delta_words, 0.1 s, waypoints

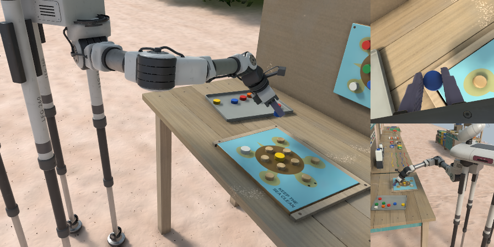R 343 480 970, 65 75 5, 7 0 -100, 29. Base. Camera 570, 1 49 87, 100 -3 0

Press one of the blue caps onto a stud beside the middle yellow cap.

R left 2 down 12 near 101 cw 6 close 28 B500500500
